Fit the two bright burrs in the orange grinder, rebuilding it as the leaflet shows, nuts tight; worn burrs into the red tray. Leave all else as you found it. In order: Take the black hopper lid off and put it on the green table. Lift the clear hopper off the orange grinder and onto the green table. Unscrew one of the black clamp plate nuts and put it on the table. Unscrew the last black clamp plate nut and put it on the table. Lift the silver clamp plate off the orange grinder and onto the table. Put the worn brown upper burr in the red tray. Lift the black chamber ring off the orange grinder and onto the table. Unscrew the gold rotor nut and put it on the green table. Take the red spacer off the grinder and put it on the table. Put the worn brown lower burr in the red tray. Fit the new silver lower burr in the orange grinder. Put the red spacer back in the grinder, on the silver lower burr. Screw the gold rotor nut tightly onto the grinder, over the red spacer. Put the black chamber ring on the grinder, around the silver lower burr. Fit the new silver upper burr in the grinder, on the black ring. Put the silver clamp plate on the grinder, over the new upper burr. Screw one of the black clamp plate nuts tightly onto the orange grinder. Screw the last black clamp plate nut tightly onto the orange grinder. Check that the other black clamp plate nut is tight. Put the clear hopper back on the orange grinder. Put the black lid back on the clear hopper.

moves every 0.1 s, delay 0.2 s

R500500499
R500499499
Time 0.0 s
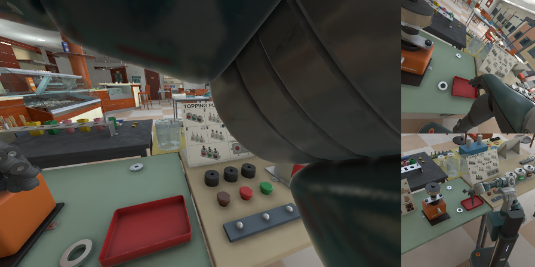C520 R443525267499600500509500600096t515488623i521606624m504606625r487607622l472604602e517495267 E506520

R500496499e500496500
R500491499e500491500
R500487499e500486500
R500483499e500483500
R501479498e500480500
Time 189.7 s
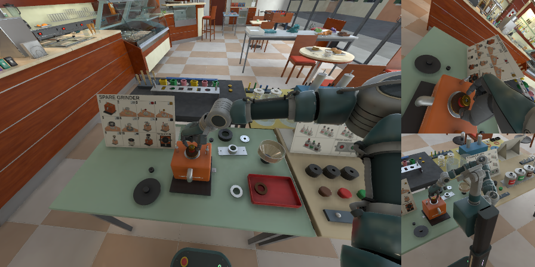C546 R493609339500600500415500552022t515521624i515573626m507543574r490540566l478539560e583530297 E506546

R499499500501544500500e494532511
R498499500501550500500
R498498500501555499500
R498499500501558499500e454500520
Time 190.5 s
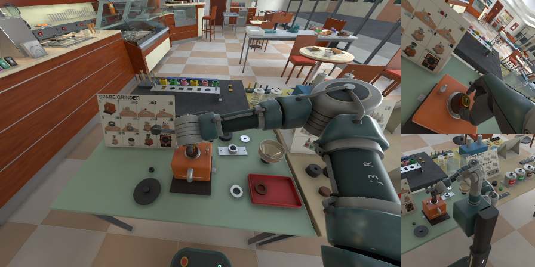C546 R493609339499600500532500595022t515521624i515573626m507543574r490540566l478539560e563541309 E506546

R499500497499558499500e453492504
R499498498500551499500
R499499499500540499500e479514503
R500500499499526499500
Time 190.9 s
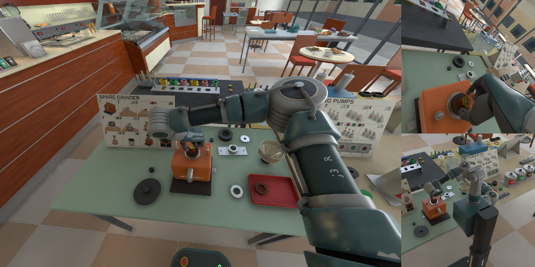C546 R493609339499600500591501541022t515521624i515573626m507543574r490540566l478539560e546541311 E506546

R500500499499516499500e492514502
R499499498500508500500
hold
R500500499500501500500
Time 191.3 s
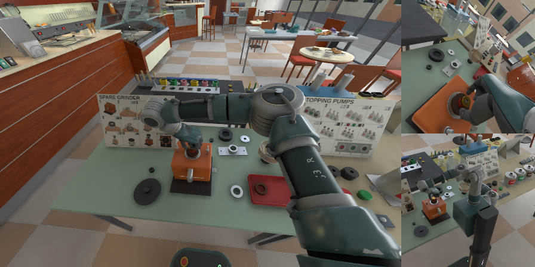C546 R493609339500600500600500508022t515521624i515573626m507543574r490540566l478539560e542547312 E506546

R500500499
Rt500501500i500498500
Rt500507500i500492500
R500501499t500512500i501487500
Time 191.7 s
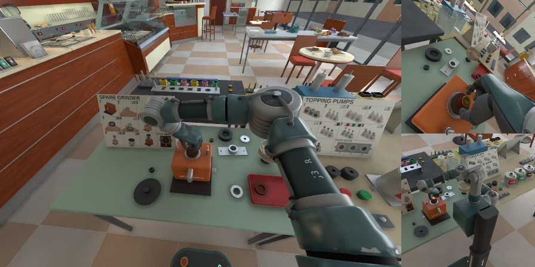C546 R493609339500600500600500506022t515521624i515573626m507543574r490540566l478539560e542547312 E506546

Rt500511500i500491500
Rt500504499i500495498m500500499l501500499
Rt501510497i502489496m500500497r500500498l501500498
Rt501517494i503483493r500500497l501500497
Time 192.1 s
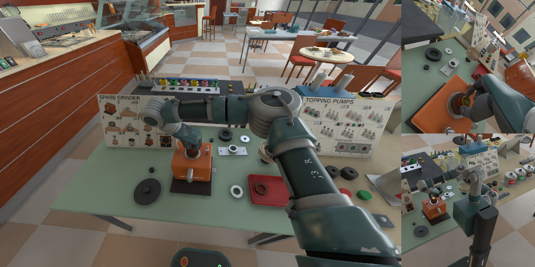C546 R493610339500600500600500506011t515528625i515565626m507543574r490540566l478539560e543547312 E506546

R500500499500491500500i503483494m500500497
R500499499500480500500t502518494i503482494m500500497r500500497l500500497e507486498
R500499499500465500500m500500497r500500497
R500499499500452500500m500500497l500500498
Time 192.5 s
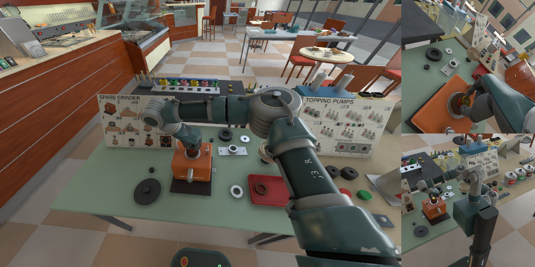C546 R493610339500600500599500514009t515529624i515563625m507544571r490540563l479539557e544545312 E506546

R500500500500444500500m500500497r500500497l501501498e535481494
R501500500500442501500
R500500499500442501500m500500497r500501497l500501498
R500500499500443501500e550492486
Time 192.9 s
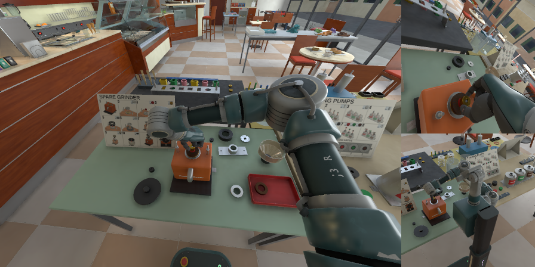C546 R493609339500600500568500573009t515529624i516563625m507544567r490540560l479540554e556537310 E506546

R500500499500442500500m500500497l500500498
R500500498500442500500e549499481
R500500498500446501500t500518494m500501498r499501499l500501498
R500500498499451501500
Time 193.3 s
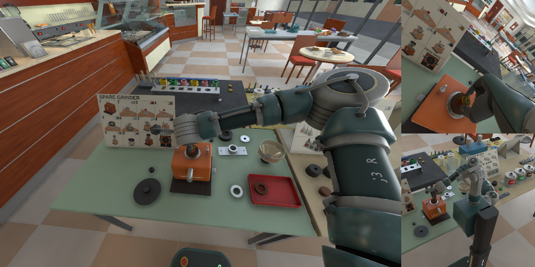C546 R493609339501600500493500600009t517529624i516563625m507544564r490541558l479541552e575535303 E506546

R500500498499456501500e521499488
R500500499499461501500t500516495r500501499
R500500499499465501500
R500500499499467501500
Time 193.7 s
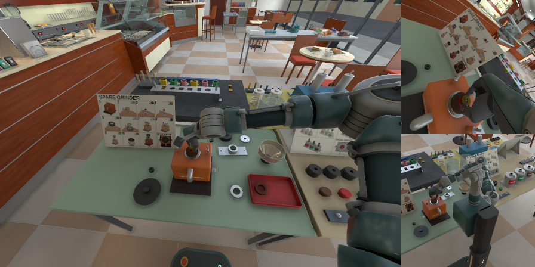C546 R493609339501600500437501577009t516531623i516565625m507545563r490541557l478542551e584535299 E506546

R499499500499466501500e507528502
R499499500499464501500e505547505
R499499499499463501500e500558507
R499499499499458500500e487557510
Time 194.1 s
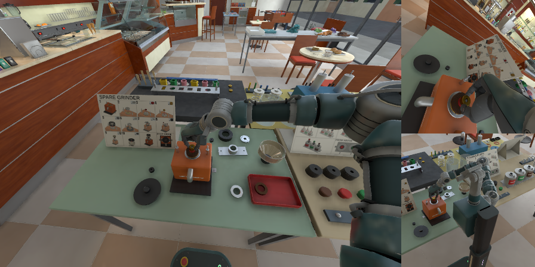C546 R493609339501600501405500532009t515530624i516564625m507545563r490542556l478542551e588544298 E506546

R499499499500451500500
R499499499500444500500
R499498499499442500500
R499499499499441500500e447497520
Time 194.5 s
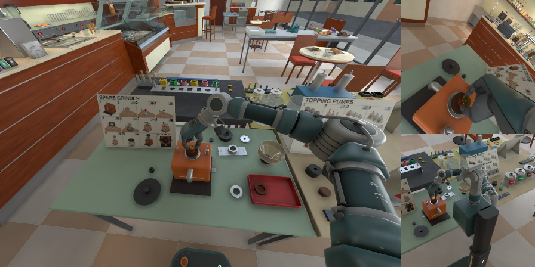C546 R493610339500600501404500471009t515531624i516565625m507545563r490542556l478542551e579562304 E506546

R499499499500442500500
R499498499501442500500e445489514
R500499499500442499500e446487510
R500499499501441499500
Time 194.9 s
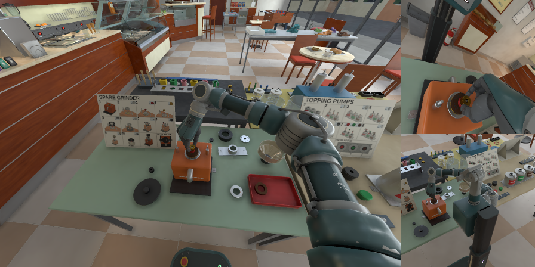C546 R493609339499600500456500410009t515530624i516564625m507545563r490542556l478542551e558560310 E506546

R500499499501441499500
R500499499500448499500
R500499499500459499500e477469499
R500499499500471499500
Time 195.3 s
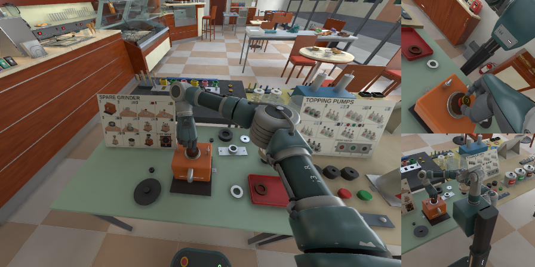C546 R493610339499600500536500407009t515530624i516564625m507545563r490542556l478542551e542554312 E506546

R501499499500482500500t503516495r500501500
R501499499500490500500
hold
hold
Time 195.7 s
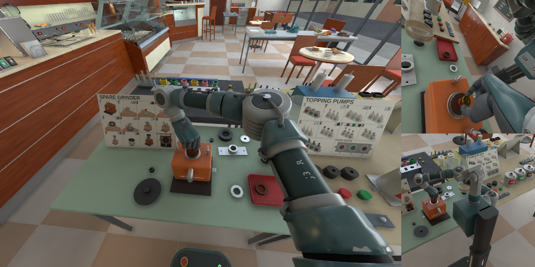C546 R493609339500600500568500426009t515530624i516564625m507545563r490543556l478542551e539548312 E506546

R500499499500501500500t502513497i501486496
R500499499500504500500t500504499i500495499e498498500
R500499499501513500500t500499500i500501500
R500499499501523500500t500499500i501502500
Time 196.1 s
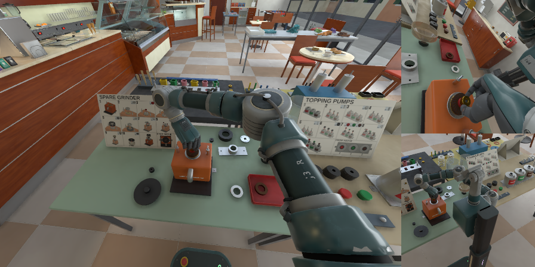C546 R493609339500600499569499427010t515529624i515564625m507545563r490543556l478542551e538548312 E506546

R500500499500538500500t501498500i501502500e514516501
R500500500500551500500t501498500i501502500e524514500
R500500499500557500500t501494500i500506500m500500502r500499501l500499501
R500499499500558500500t500495500i499507500m500499506r500500503e542506496
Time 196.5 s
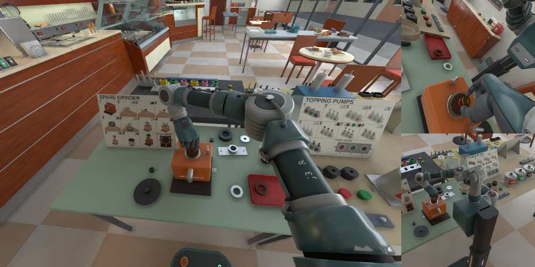C546 R493609339501600500543500410013t514527624i516566626m507545563r490543556l478542551e541550312 E506546

R499500498500558501500i499505500r500499504l500499504
R499499499501558501500i499502500m499500506r500497504l500499504
R500499498501558500500m499500506r500498506l501499506e556501485
R499499498500558500500i500499500e552493482
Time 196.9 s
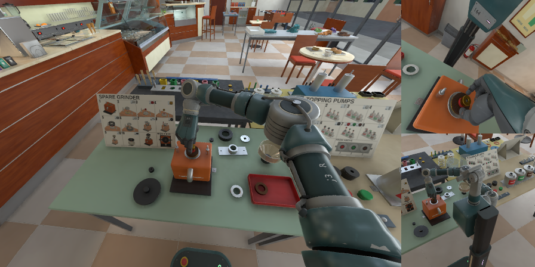C546 R493609339501600500455500411021t515522624i515573626m507544568r490542559l478540553e563553310 E506546

R499500498500558501500m500500502l501499504
R499500499501557501500m500500502r500500502l500500502e540481480
R499499499501551501500
R498500498501544500500r500500501l500500501e515465487
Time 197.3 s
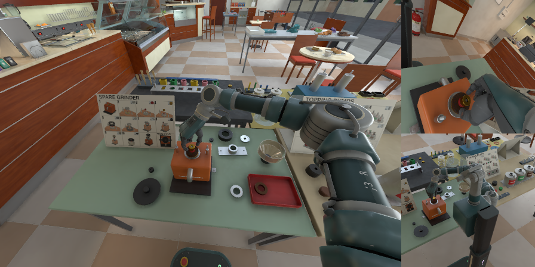C546 R493609339501600499404501472021t515522624i515573626m506544573r490540565l479539559e582548302 E506546

R498501498501539500500
R499499499501535500500
R499500498500531500500
R500500498500529500500e489473497
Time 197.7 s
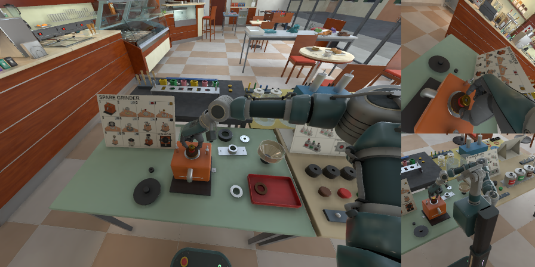C546 R493609339501600500405501532021t515522624i515572626m506543574r490540566l479539560e584533298 E506546

R499500497500530500500e496496500
R499500498500535500500e503521505
R498500500500541500500e501537511
R499499501501547500500e488531515
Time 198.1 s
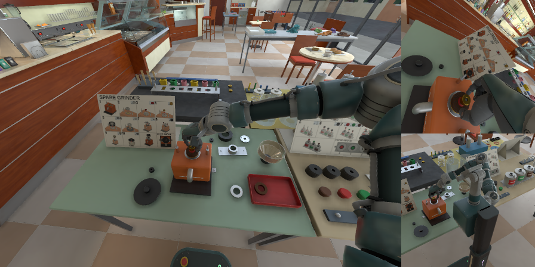C546 R493609339500600500427501568021t515522624i515572626m506543574r490540566l479539560e583530298 E506546

R498499500501553499500
R498499499501557499500e457503520
R498500499500558499500
R499500499500559499500e448503517
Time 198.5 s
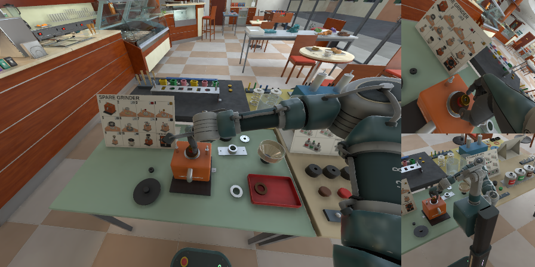C546 R493609339499600500486500599021t515522624i515572626m506543574r490540566l479539560e573537305 E506546

R499500499500559498500e448500513
R499499499500559498500
R498500498499558498500e455502506
R498500498499553499500e462499503
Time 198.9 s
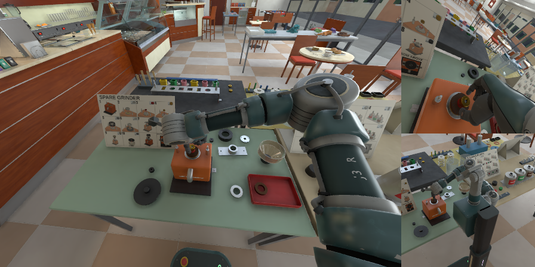C546 R493609339499600501563500577021t515522624i515572626m506543574r490540566l479539560e554539310 E506546

R498499498500543499500e475510503
R499499498500531499500e488524504
R500500499499519500500
R500500499499510500500e498512501
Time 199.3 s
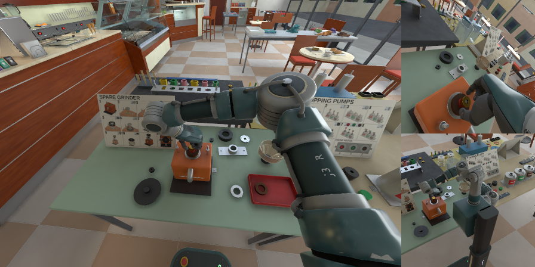C546 R493609339500600501598500520021t515522624i515572626m506543574r490540566l479539560e543543312 E506546

R499500498500504500500
R499500498
hold
hold
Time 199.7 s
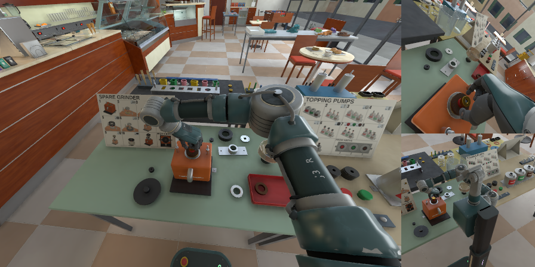C546 R493609339500600500600500506021t515522624i515572626m506543574r490540566l479539560e542546312 E506546

hold
hold
R501500500
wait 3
R498499498t500504500i500494500
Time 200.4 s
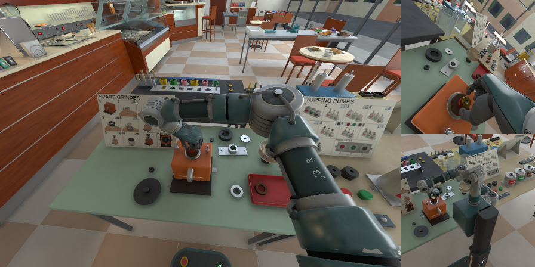C546 R493609339500600500600500507021t515522624i515572626m506543574r490540566l479539560e543546312 E506546

Rt500510500i500489500
R498499499t500511500i500488500
R499499499t500509500i500494499
Rt500502499i500495498
R500500499500499500500t501508497i501488496m500500498r500500498l500500498
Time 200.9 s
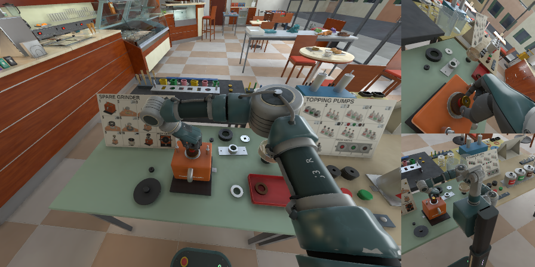C546 R493608339500600500600500507011t515528625i515565626m506543574r490540566l479539560e542545312 E506546

R500500499500489500500t502515495i503481494m500500497r500500497l501500497
R499500499500476500500t502518494i503480493e509486498
R499499499500460500500m500500497r500500497l501501497
R500499499500449500500t501518495m500500497r500500497
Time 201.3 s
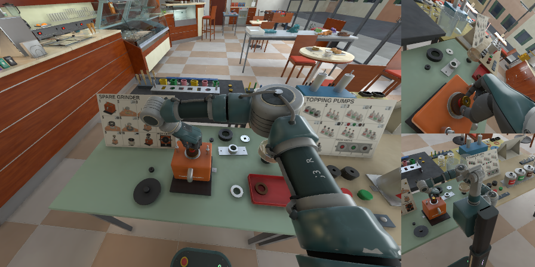C546 R493609339500600500599500512010t515528624i515563625m506544573r490540564l479539558e543545312 E506546

R500499499500444500500m500500497l500500498e535484494
R500500499500442500500m500500497r500500497l500500498
R500500499500442501500e547488488
R500500498500442501500m500500497r500501497l500501498
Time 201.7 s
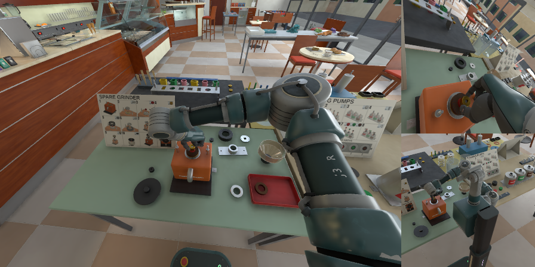C546 R493609339500600500564500577010t516529624i515563625m506544569r490540561l479540555e557537309 E506546

R500500498500442501500e551497482
R500500498499443500500t499518495m500500497l500501498
R500500498499447500500m500500497r499501498
R500500498499452501500t498516495e529501485
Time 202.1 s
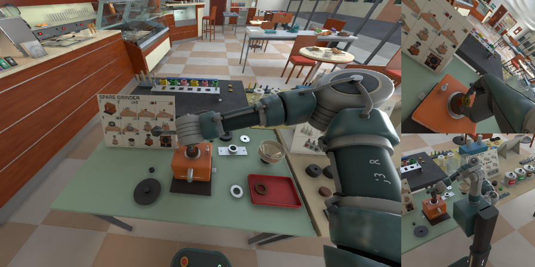C546 R493609339500600500487500599009t517529624i515563625m506544566r490541558l479541553e576535303 E506546

R500500499499457501500
R500500499500462501500t498515495i504479493m500501499r500502499l500501499
R500500499500466501500
R500500500499468501500
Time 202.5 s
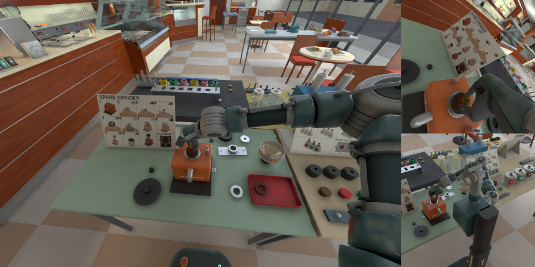C546 R493609339501600500428501570009t516530624i515564625m506544563r490542556l478541552e585535298 E506546

R499500500499466501500e507536503
R498499499499464501500e503550506
R499499499499462501500
R499499499499457500500
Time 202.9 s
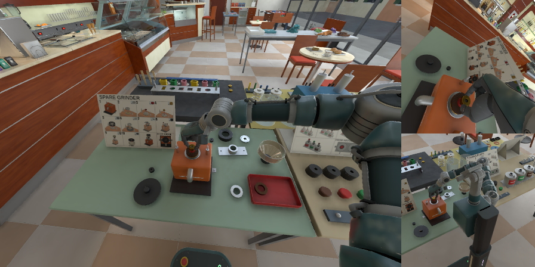C546 R493609339501600501404500529010t515530624i517564626m506545563r490543556l478542551e588546299 E506546

R499499499500450500500
R499499499500445500500
R499499499500442500500e451511521
R499499499500442500500
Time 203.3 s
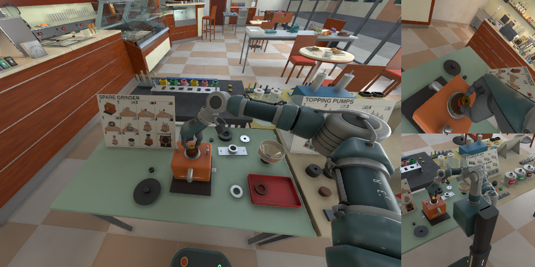C546 R493609339500600501406500466010t515530624i517564626m506545563r490543556l478542551e578558304 E506546

R499499499500442500500e444496517
R500499499500442499500
R499499499500441499500e445486509
R499499499501441499500
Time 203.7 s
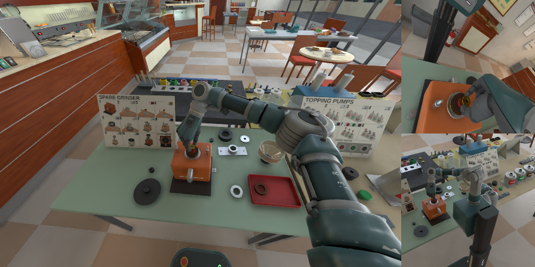C546 R493609339499600500451500413010t515529624i517563626m506545563r490543556l478542551e562559309 E506546

R500499499501442499500t502517494i502481493
R500499500501450499500
R500499500501461498500e477473499
R500499499501473499500
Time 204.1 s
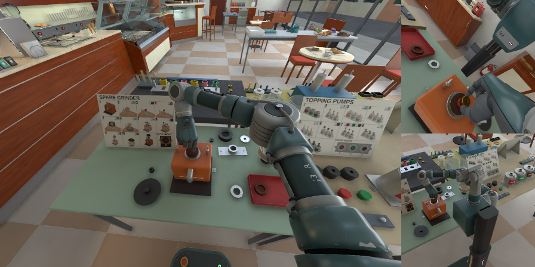C546 R493609338499600499539500408010t515529624i516563625m506545563r490543556l478542551e542553312 E506546

R500499499501483499500
R500499500501491500500
hold
hold
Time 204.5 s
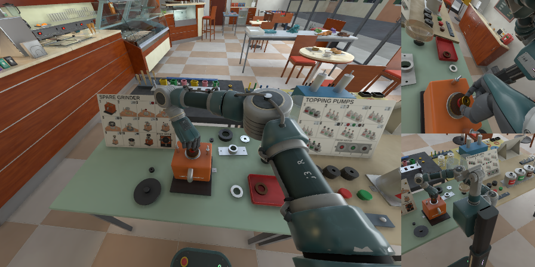C546 R493609338500600500568500427010t516529624i516563625m506545563r490543556l478542551e539548312 E506546

R500499500500501500500t499516495i502483494
R500499500500504500500t500507498i501492498
R500499499500512500500t501500500i501500500e500502501
R499499499501523500500t501499500i501501500
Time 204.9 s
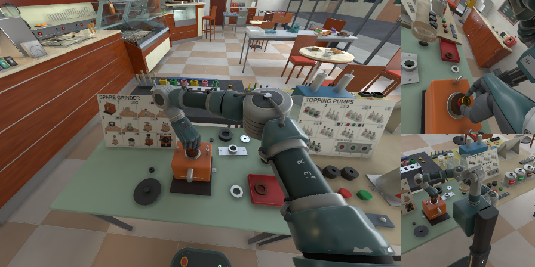C546 R493609339500600500568500427010t515529624i515563625m506545563r490543556l478542551e539548312 E506546

R499499499501538500500t501498500i500501500e514513501
R500500499500551500500t501498500i500501500e523512501
R500500499500557500500t500496500i500502500
R500499499500558500500t500495500i500507499m500499505r500498504l500498504
